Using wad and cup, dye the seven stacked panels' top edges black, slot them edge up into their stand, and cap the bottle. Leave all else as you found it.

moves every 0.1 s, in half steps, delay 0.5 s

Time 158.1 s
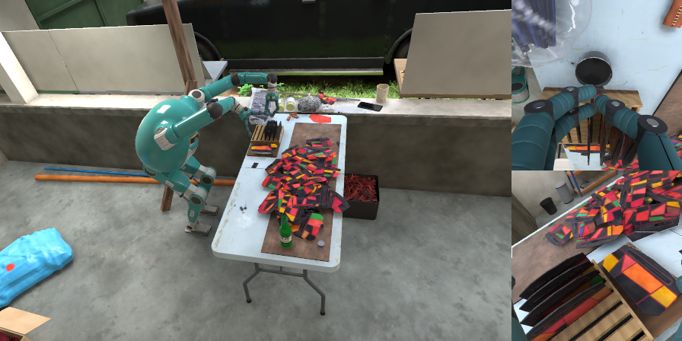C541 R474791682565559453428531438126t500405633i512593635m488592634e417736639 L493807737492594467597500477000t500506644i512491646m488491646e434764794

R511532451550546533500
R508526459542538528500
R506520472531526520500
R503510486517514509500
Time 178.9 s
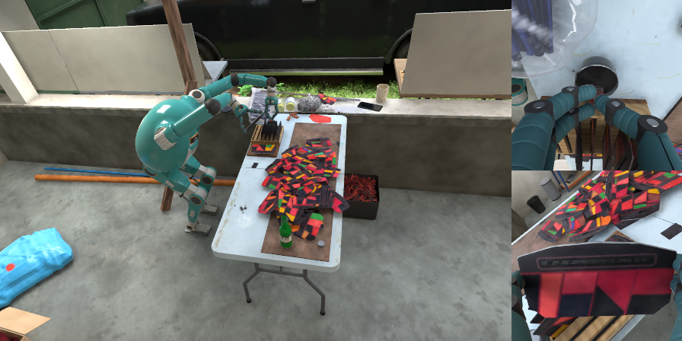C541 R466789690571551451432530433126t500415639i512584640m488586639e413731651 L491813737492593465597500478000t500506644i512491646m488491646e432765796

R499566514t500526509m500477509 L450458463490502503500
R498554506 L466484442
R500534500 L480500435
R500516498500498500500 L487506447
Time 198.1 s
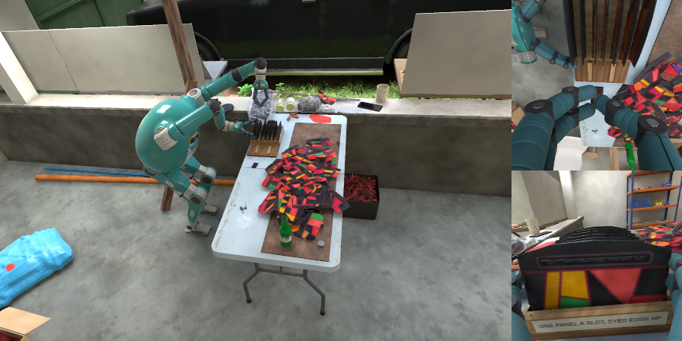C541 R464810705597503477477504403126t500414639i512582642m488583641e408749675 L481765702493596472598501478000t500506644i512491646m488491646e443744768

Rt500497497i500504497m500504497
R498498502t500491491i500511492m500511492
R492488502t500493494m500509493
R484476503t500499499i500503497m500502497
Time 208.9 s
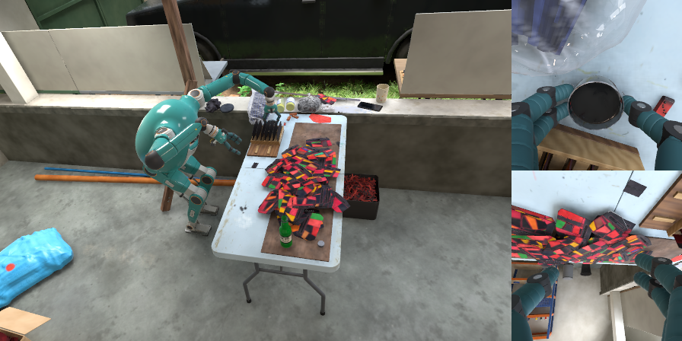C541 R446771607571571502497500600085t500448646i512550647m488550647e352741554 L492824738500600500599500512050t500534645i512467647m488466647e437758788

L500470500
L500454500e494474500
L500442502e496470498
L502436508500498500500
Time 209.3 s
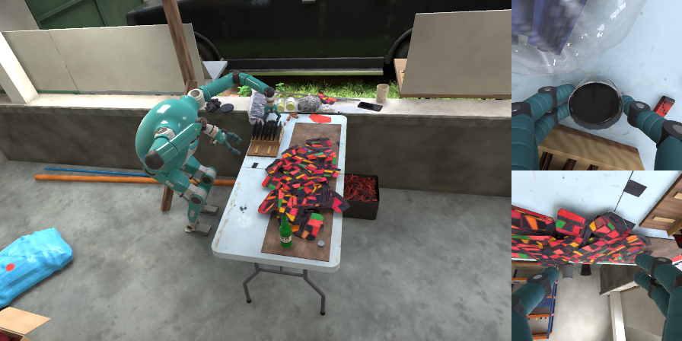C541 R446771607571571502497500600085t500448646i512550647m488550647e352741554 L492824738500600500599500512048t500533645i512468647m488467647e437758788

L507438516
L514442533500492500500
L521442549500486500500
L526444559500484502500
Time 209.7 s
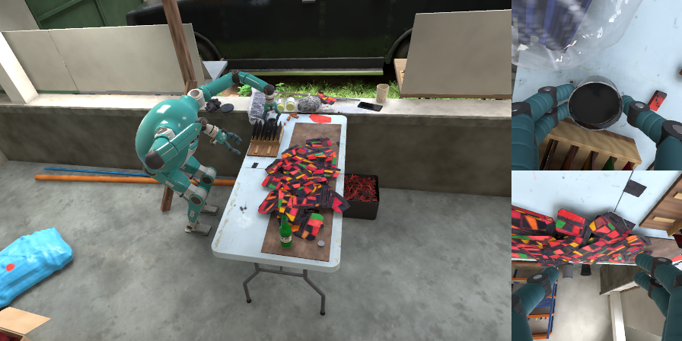C541 R446771607571571502497500600085t500448646i512550647m488550647e352741554 L492817738500600500599500512048t500533645i512468647m488467647e436754788

L526448563500486502500
L526452563500486500500
L526452561502486498500
L521460549502488500500
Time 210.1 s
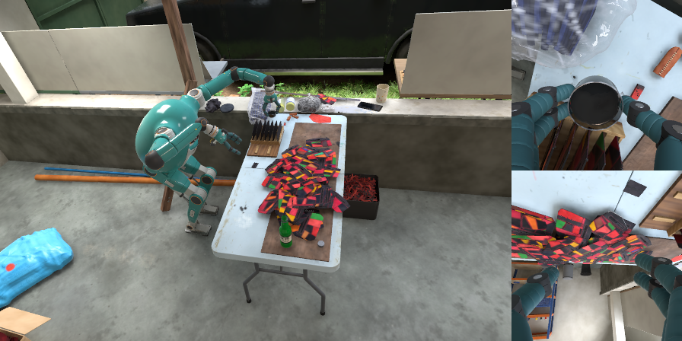C541 R446771607571571502497500600085t500448646i512550647m488550647e352741554 L493805741500600500599500515048t500532645i512468647m488467647e435751789

L516472533500492500500
L509488517500496500500
L502496506
hold
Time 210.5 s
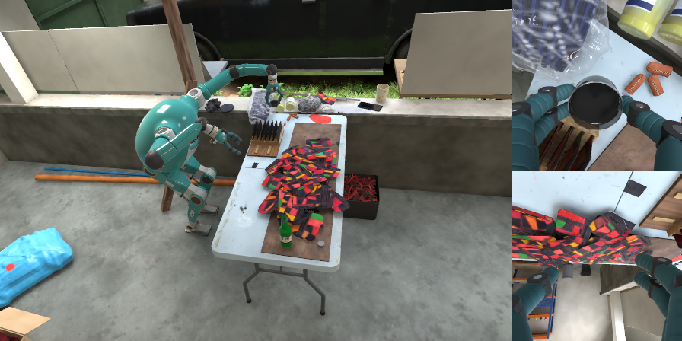C541 R446771607571571502497500600085t500448646i512550647m488550647e352741554 L499793755500600499597501526048t500532645i512468647m488467647e434748789

hold
hold
hold
hold
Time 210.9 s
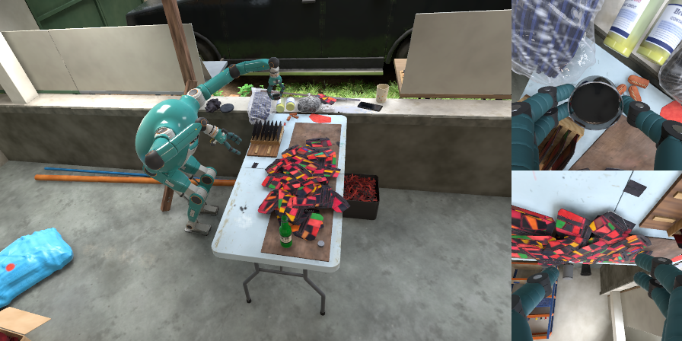C541 R446771607571571502497500600085t500448646i512550647m488550647e352741554 L503787763499600500595501532048t500532645i512468647m488467647e435746788

hold
B504501496
B515502488
B528504478
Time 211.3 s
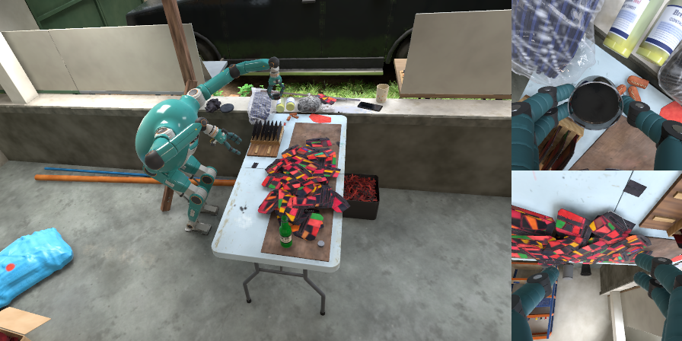C541 R446771607571571502497500600085t500448646i512550647m488550647e352741554 L503787763500600500595500532048t500532645i512468647m488467647e435746788

B540505469
B550506461
B556507455
B560507452
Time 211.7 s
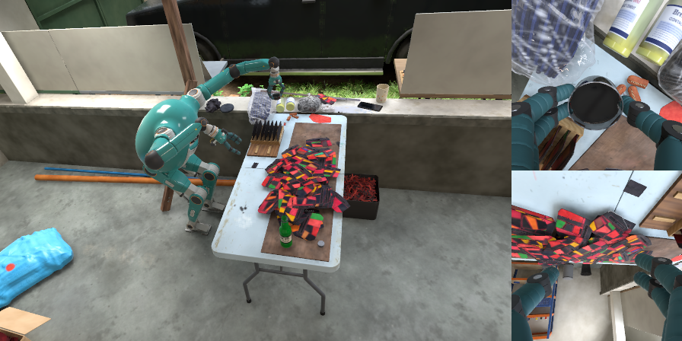C541 R446771607571571502498500600085t500448646i512550647m488550647e352741554 L503787762500600500595500532048t500532645i512468647m488467647e435746788

B561507452
B558507454
B552506458
B545505463
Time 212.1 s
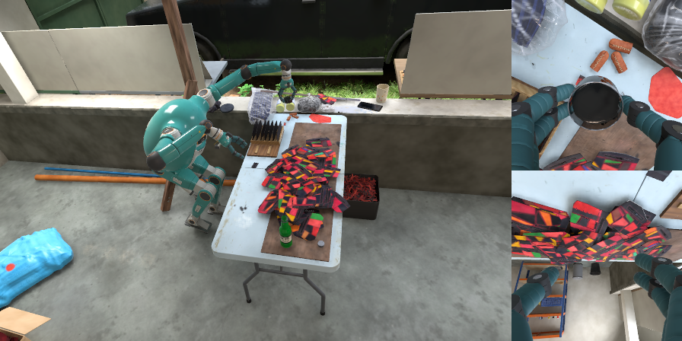C541 R454771595571571495507500600085t500448646i512550647m488550647e356741551 L525787744500600500597500523048t500532645i512468647m488467647e460746776

B534504472
B522503482
B509502492
hold
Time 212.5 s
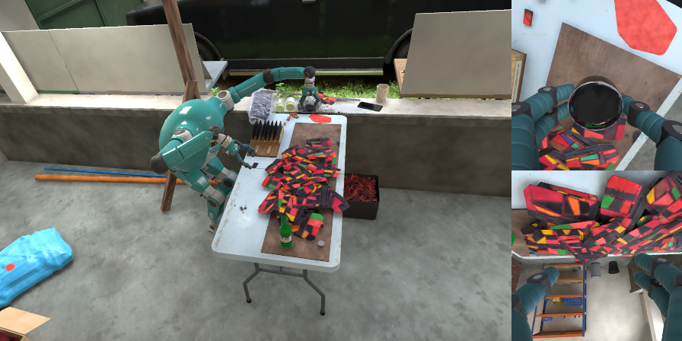C541 R465772574569571485521500598085t500448646i512550647m488550647e361741545 L557787711499600500600501509048t500532645i512468647m488467647e497746752

hold
hold
hold
hold
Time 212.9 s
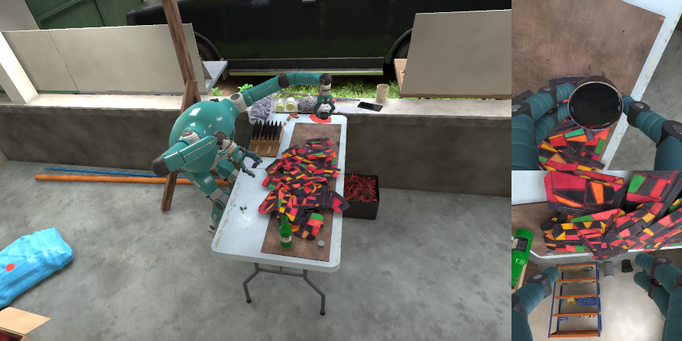C541 R470772560567571479530500595085t500448646i512550647m488550647e364741541 L574787689499600500600501500048t500532645i512468647m488467647e517746735

hold
hold
hold
hold
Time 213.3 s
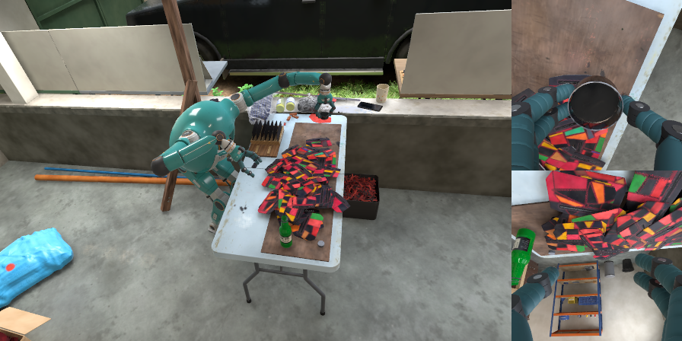C541 R469771560567571479530500595085t500448646i512550647m488550647e363741541 L574787689500600500600500500048t500532645i512468647m488467647e517746735

hold
hold
hold
hold
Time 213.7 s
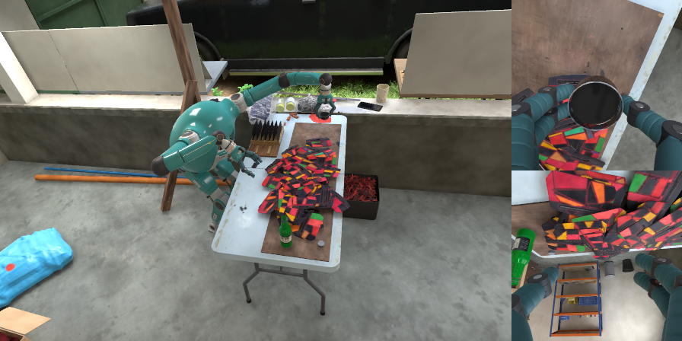C541 R469771560567571479530500595085t500448646i512550647m488550647e363741541 L574787689500600500600500500048t500532645i512468647m488467647e518746735

hold
hold
hold
L507512510
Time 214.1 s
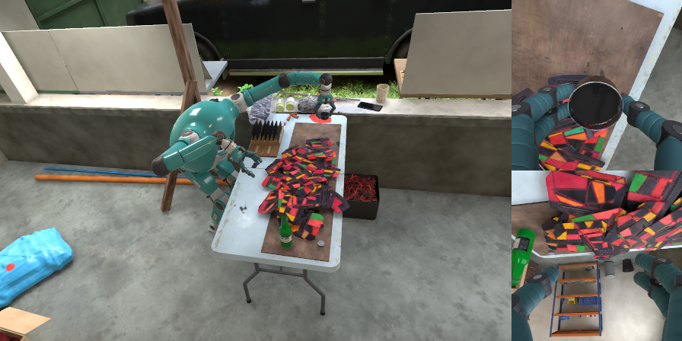C541 R470771560567571479530500595085t500448646i512550647m488550647e363741541 L574787689500600500600500500048t500532645i512468647m488467647e518746735

L515524521
L524538535
L531550542
L533554546
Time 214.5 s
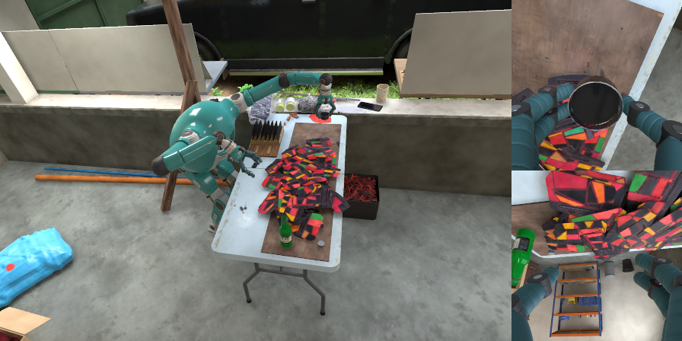C541 R470771560567571479530500595085t500448646i512550647m488550647e363741541 L574787689500600500600500500048t500532645i512468647m488467647e518746735

L533554546
L533554546500502498500
L533554542
L526552535
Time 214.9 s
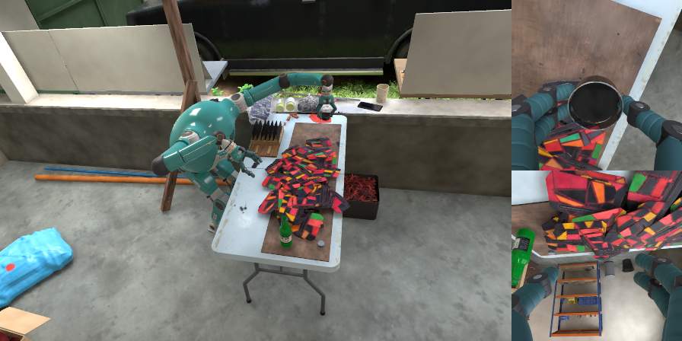C541 R469771560567571479530500595085t500448646i512550647m488550647e363741541 L578793694499600500600501500048t500532645i512468647m488467647e518749737

L520548525
L511544513
L502538504
L500530500
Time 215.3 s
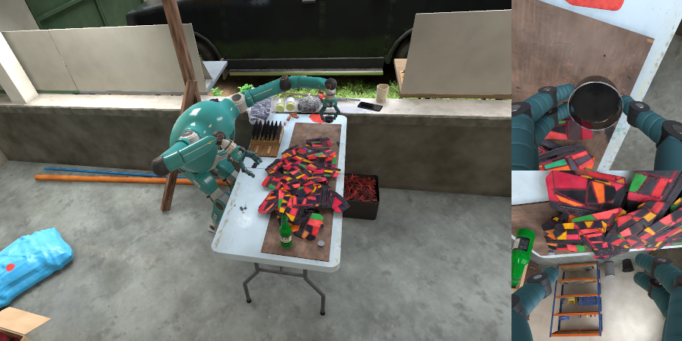C541 R469771560567571479530500595085t500448646i512550647m488550647e363741541 L585806704500600500600500499048t500532645i512468647m488467647e519755737

L500520500
L500510500
hold
L500500500
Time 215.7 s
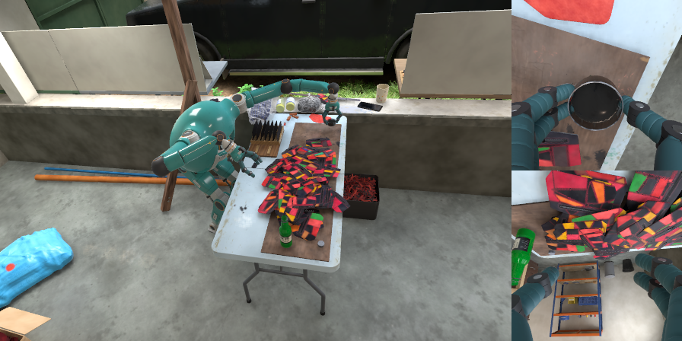C541 R470771560567571479530500595085t500448646i512550647m488550647e363741541 L589816709500600500600500499048t500532645i512468647m488467647e519759737

hold
hold
hold
L500502500
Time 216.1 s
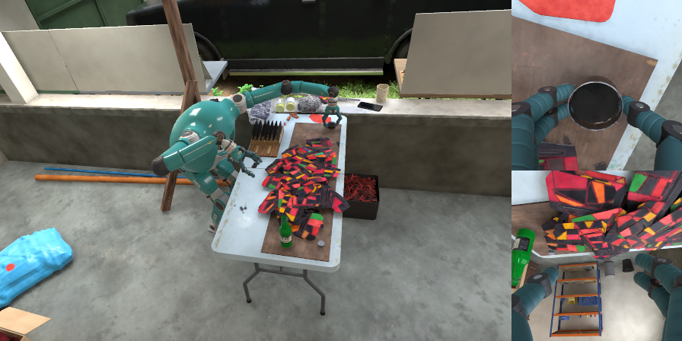C541 R470771560567571479530500595085t500448646i512550647m488550647e363741541 L589820709500600500600500499048t500532645i512468647m488467647e519760737

L500504500
L500508500
L500510500
L500508500
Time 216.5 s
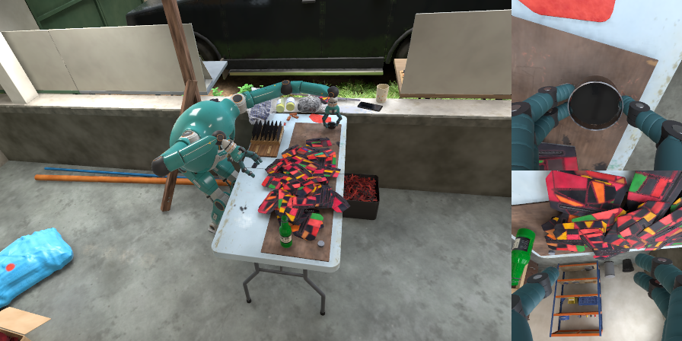C541 R470771560567571479530500595085t500448646i512550647m488550647e363741541 L589820709500600500600500499048t500532645i512468647m488467647e519760737

L500508500
L500508500
L500508498
L500508498
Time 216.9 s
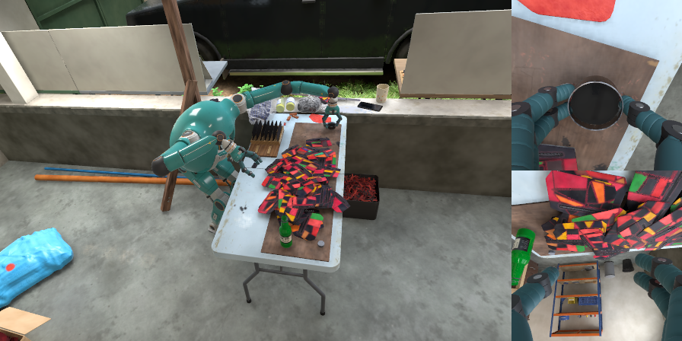C541 R470771560567571479530500595085t500448646i512550647m488550647e363741541 L589821709500600500600500499048t500532645i512468647m488467647e519760737

L500500500
hold
L500500500
hold
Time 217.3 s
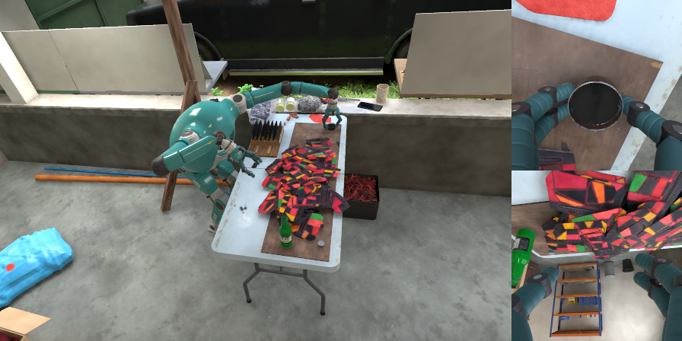C541 R470771560567571479530500595085t500448646i512550647m488550647e363741541 L589823709500600500600500499048t500532645i512468646m488467647e520761737

hold
hold
hold
Li500507499
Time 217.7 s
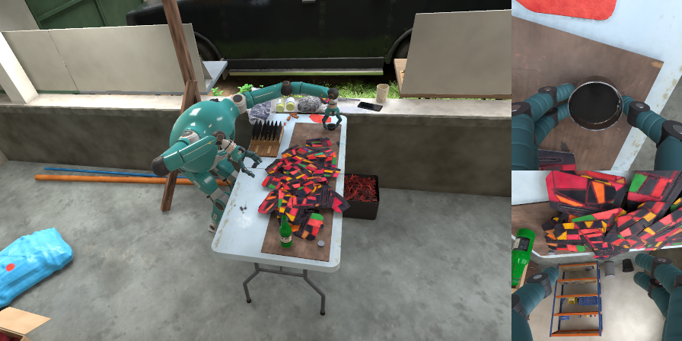C541 R470771560567571479530500595085t500448646i512550647m488550647e363741541 L589823709500600500600500499048t500533645i512468646m488467647e520761737

Lt500496499i500502499m500504499
Lt500505500i500494500m500495500
Lt500511500i500488500m500490500
Lt500512500i500488500m500489500
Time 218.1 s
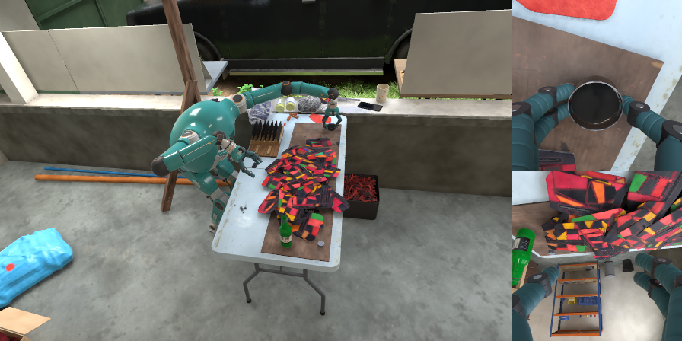C541 R469771560567571479530500595085t500448646i512550647m488550647e363741541 L589823709500600500600500499048t500533645i512468646m488467647e520761737

Li500492500
Lt500504500i500497500m500497500
Lt500501500m500499500
hold
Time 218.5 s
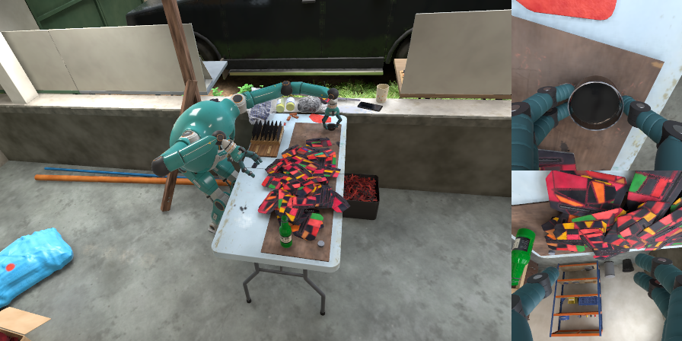C541 R469771560567571479530500595085t500448646i512550647m488550647e363741541 L589823709500600500600500499053t500535645i512466646m488465647e520761737

hold
L500496500
L498480500
L498460500
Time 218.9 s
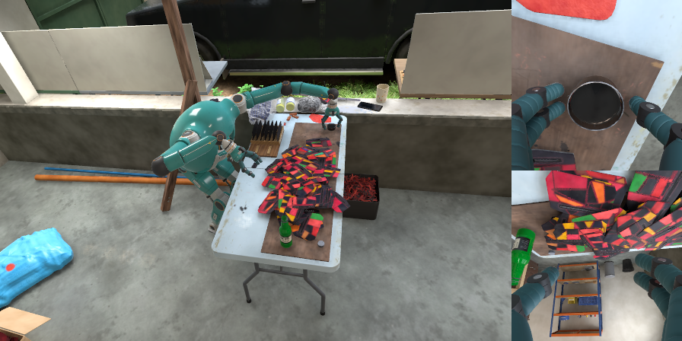C541 R469771560567571479530500595085t500448646i512550647m488550647e363741541 L589823709500600500600500499072t500545645i512456646m488456647e520761737

L500436500
L500418502
L500410500
L500414500
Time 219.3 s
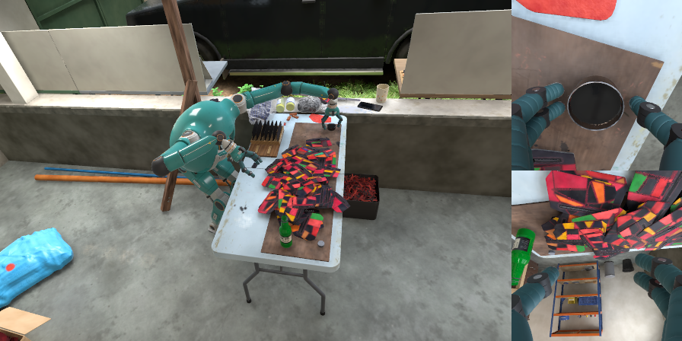C541 R470771560567571479530500595085t500448646i512550647m488550647e363741541 L589823709500600500600500499072t500545645i512456646m488456647e520761737

L500430500
L500450500
L500476500
L500494500
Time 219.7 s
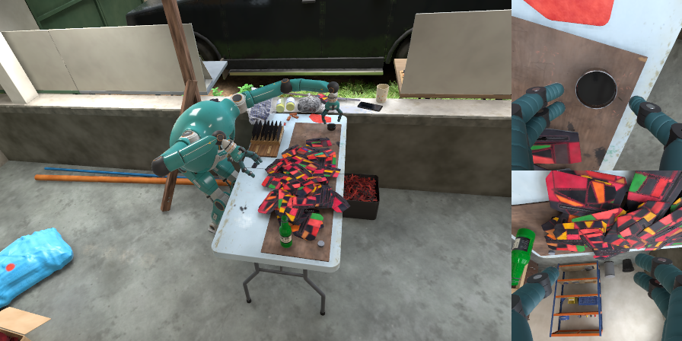C541 R470771560567571479530500595085t500448646i512550647m488550647e363741541 L589810709500600499600500499072t500545645i512456646m488456647e519756737

L500500500
hold
hold
hold
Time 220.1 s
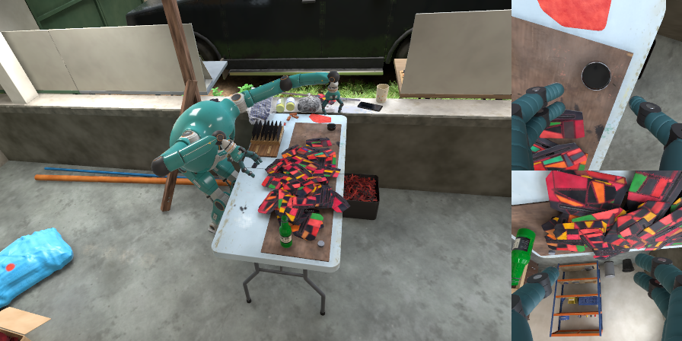C541 R469771560567571479530500595085t500448646i512550647m488550647e363741541 L589793709500600499600500499072t500545645i512456646m488456647e519750732

hold
hold
hold
R496498496 L500500494500484500500t500495500i500505500m500505500
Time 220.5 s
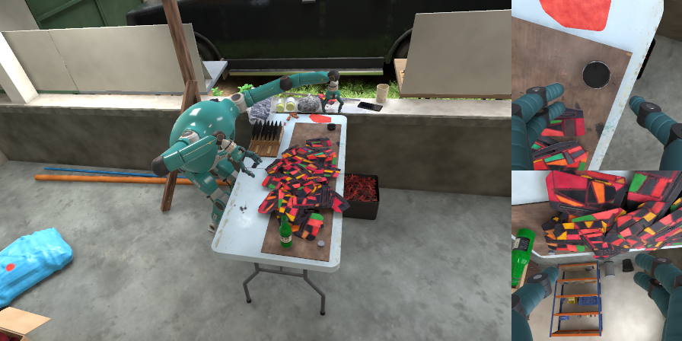C541 R469771560567571479530500595085t500448646i512550647m488550647e363741541 L589793709500600500600500499072t500545645i512456646m488456647e519750732

R494498492 L499500484500466500500
R496498494 L500498474500448500500t500495500i500505500m500505500
L500496468500434500500t500495500i500505500m500505500
L500498466500428500500t500495500i500505500m500505500
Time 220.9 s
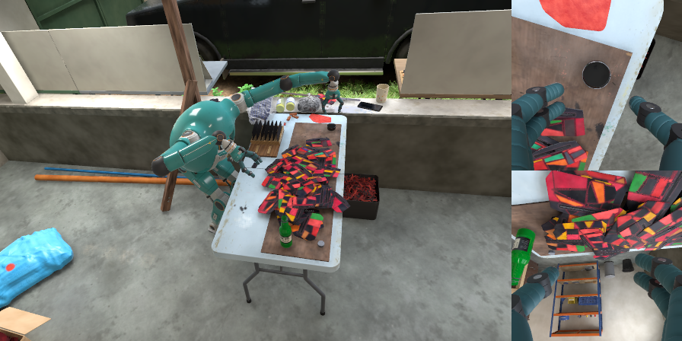C541 R470771560567571479530500595085t500448646i512550647m488550647e363741541 L589793709500600500600500499072t500545645i512456646m488456647e519750732

L500498466500430500500t500499500i500501500m500501500
L500498472500442500500t500493499i500506499m500506499
L501498482500458500500t500498500i500502500m500502500
L500500492500478500500t500493499i500505499m500505499
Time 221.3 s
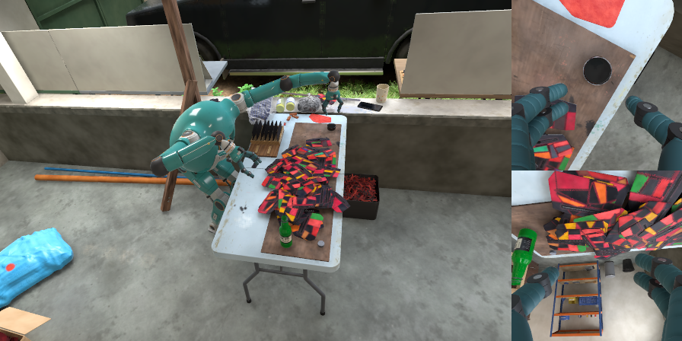C541 R469771559567571479530500595085t500448646i512550647m488550647e362741541 L589793705500600500596500529062t500540645i512461646m488461647e520750729

L500500498500492500500t500501500i500500501m500499500
Lm500499500
Lt500503501
hold
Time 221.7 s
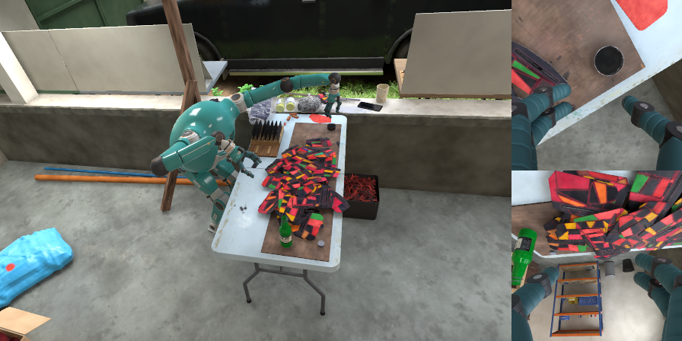C541 R469771559567571479530500595085t500448646i512550647m488550647e362741541 L589792699500600500575500567055t500536645i512464646m488464647e520750725

hold
B501497498
B503493495
B506487491
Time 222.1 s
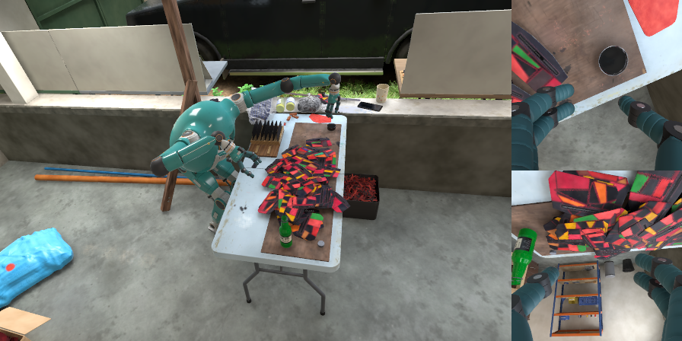C541 R469771559567571479530500595085t500448646i512550647m488550647e362741541 L589792698500600500567499574051t500534645i512466647m488466646e520750724

L500500496 B508482488
B510477485
B512474482
B514470479
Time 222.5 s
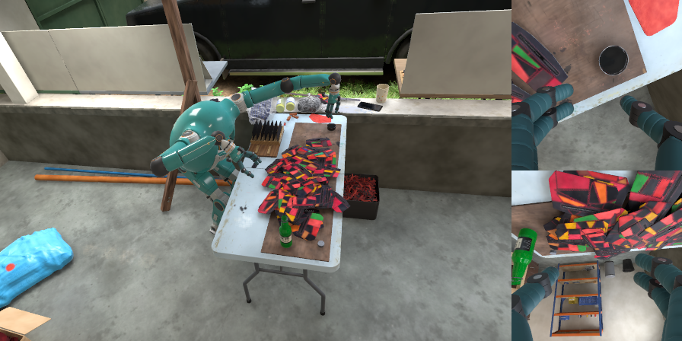C541 R468771558567571478530500595085t500448646i512550647m488550647e361741540 L589792696500600500567500574052t500535646i512466647m488466646e520750722

B514467477
B515466476
B516464475
B516464475
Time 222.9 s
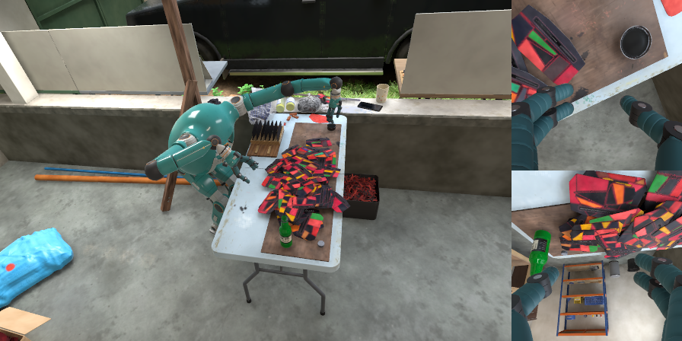C541 R462771546566571476534500594085t500448646i512550647m488550647e353741531 L588792679500600500570500571052t500535646i512466647m488466646e521750706

B515464475
B515465476
B515467477
B514470479
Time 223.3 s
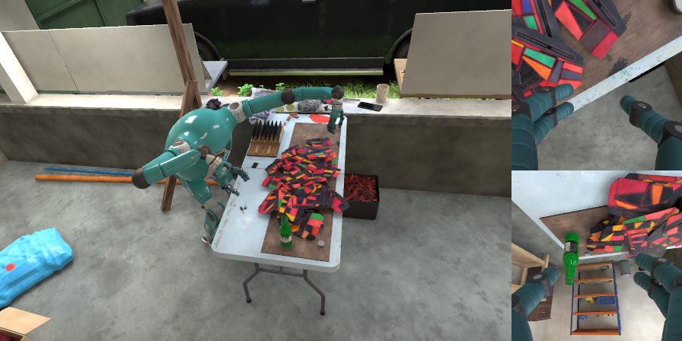C541 R449771525565571471541500591085t500448646i512550647m488550647e340741518 L585792649500600500575500566052t500535646i512466647m488466646e520750680

B512473481
B510477484
B508481487
B506486490
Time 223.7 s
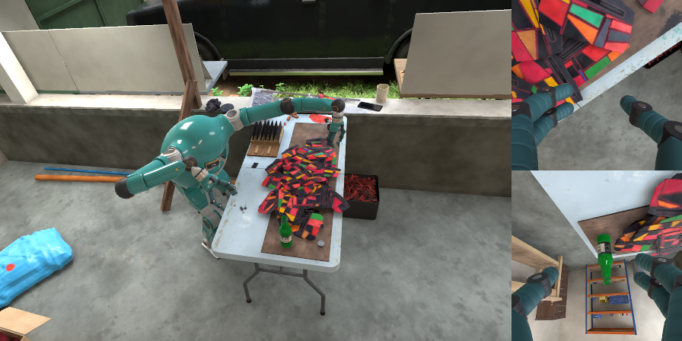C541 R436771506562571467547500588085t500448646i512550647m488550647e328741508 L579792621500600500580499561052t500535646i512466647m488466646e517750659

B504491494
B502496497
B503497497
B507493493
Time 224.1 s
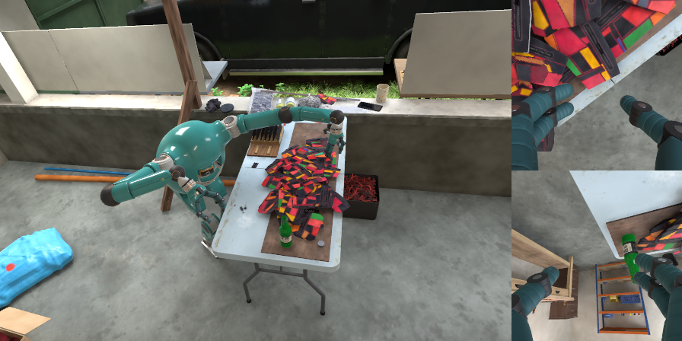C541 R423771489560571463552500585085t500448646i512550647m488550647e314741497 L573792594500600501583499555052t500535646i512466647m488466646e513750635

B512486488
B517480483
B522475479
B525471475
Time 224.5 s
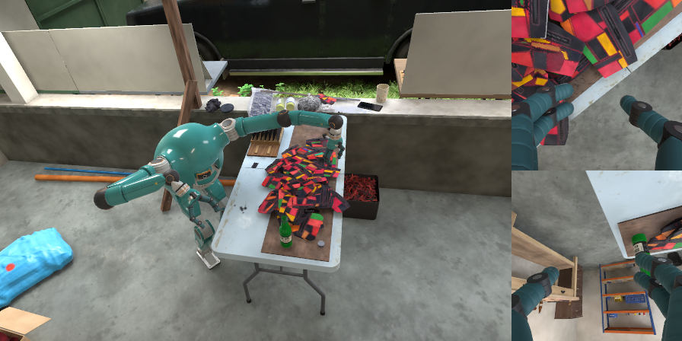C541 R419771485560571462554500584085t500448646i512550647m488550647e311741495 L571792587500600500584499554052t500535646i512466647m488466646e512750630

B527467473
B529465471
B530464470
B530465469
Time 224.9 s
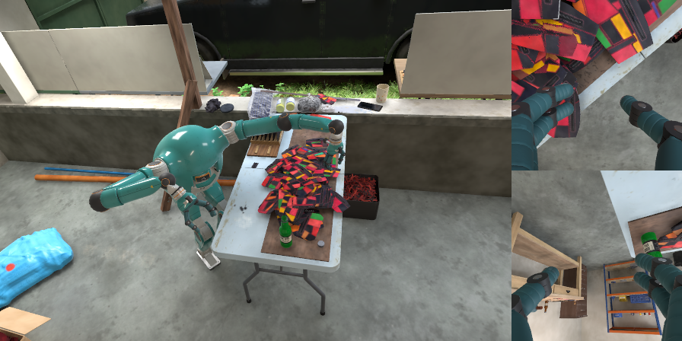C541 R412771475558571459557500582085t500448646i512550647m488550647e304741488 L569792570500600500586500550052t500535646i512466647m488466646e511750613

B529466470
B528467472
B525470475
B522475478
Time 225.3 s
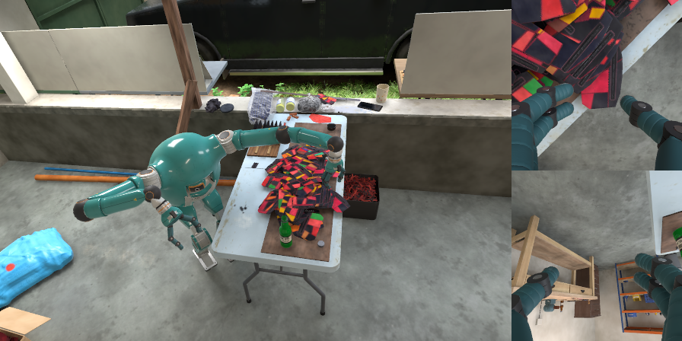C541 R397771453554571455564500577085t500448646i512550647m488550647e289741475 L561792535500600500590500543052t500535646i512466647m488466646e507750581

B518480482
B513485487
B507491493
hold
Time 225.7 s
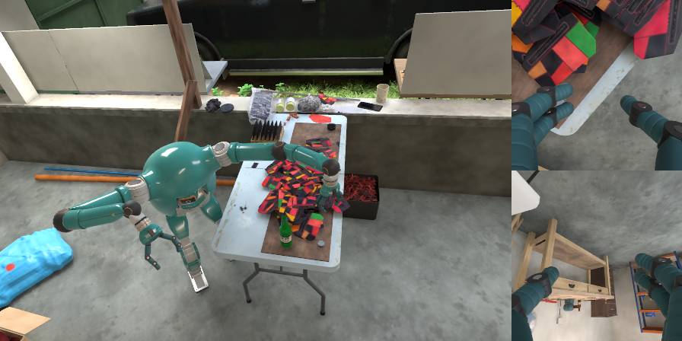C541 R379771432550571450571500571085t500448646i512550647m488550647e274741464 L549792499500600500594499535052t500535646i512466647m488466646e500750551

hold
hold
hold
hold
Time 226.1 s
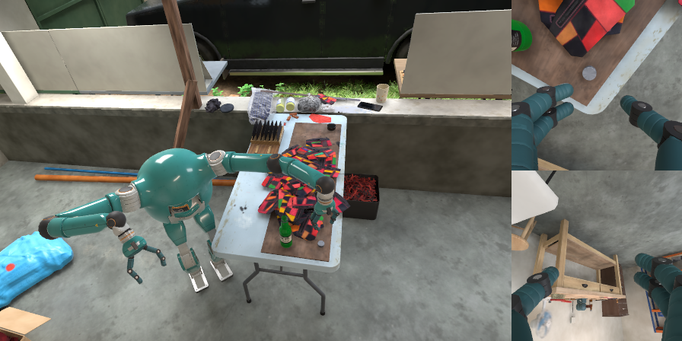C541 R368771420548571448574500567085t500448646i512550647m488550647e267741459 L542792479501600501595499530052t500535646i512466647m488466646e496750537

hold
hold
L498524502t500499500i500501500
L496552502t500494499i500505499m500504500
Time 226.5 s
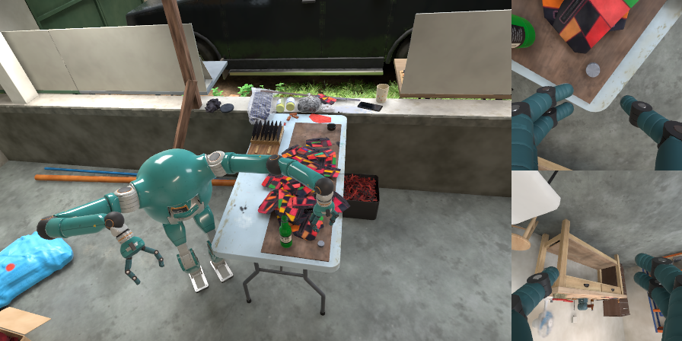C541 R368771421547571448574500567085t500448646i512550647m488550647e267741459 L542792480500600500595500530052t500535646i512466647m488466646e496750537

L496582504t500497500i500503500m500503501
L494600504t500494499i500505499m500505500
L496596504498502502500t500501500i500499500m500501500
L498578502t500501500i500499500
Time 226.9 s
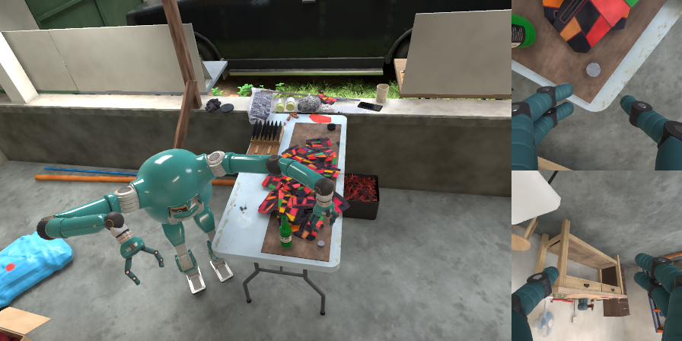C541 R368771421547571448574500567085t500448646i512550647m488550647e267741459 L541793479500600500595499530052t500535646i512466647m488466646e497750538

L500554500
L498536500
L498518500
hold
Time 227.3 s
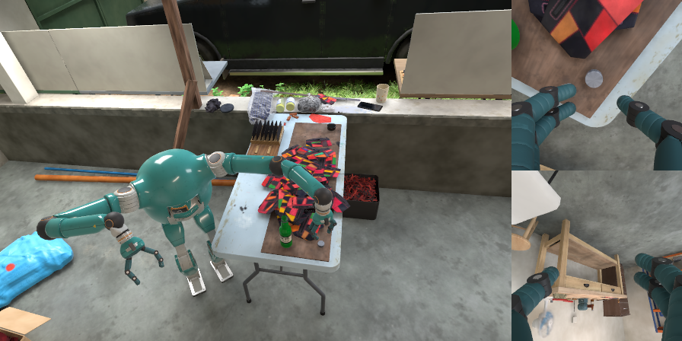C541 R368771421547571448574500567085t500448646i512550647m488550647e267741459 L540812480500600500596500530043t500530645i512471646m488470647e500759544

hold
hold
hold
L502502500
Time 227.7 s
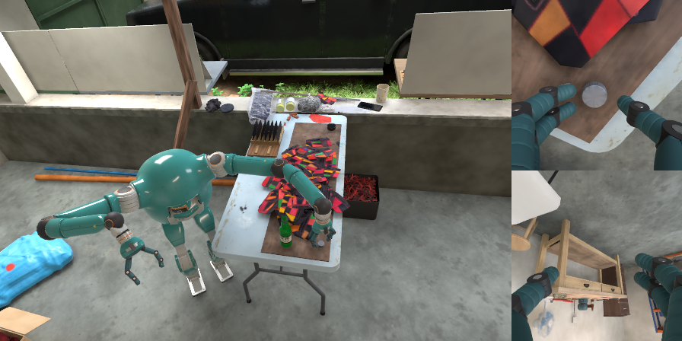C541 R368771421547571448574500567085t500448646i512550647m488550647e267741459 L540823480500600500596500529045t500532645i512469646m488469647e501762544

L502506500
L500508500
L498508500
L500510500
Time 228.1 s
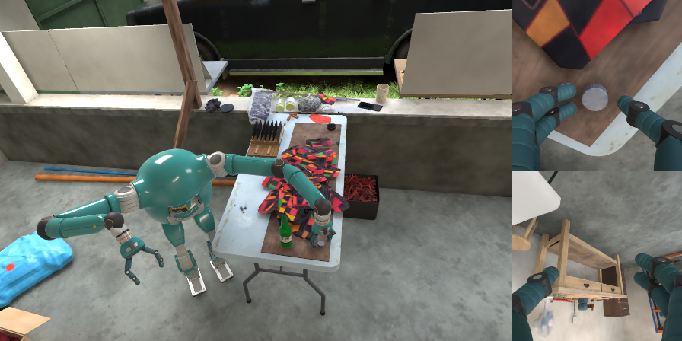C541 R368771421547571448574500567085t500448646i512550647m488550647e267741459 L540823480500600500596501529045t500532645i512469646m488469647e501762545

L500510500
L500500500
hold
hold
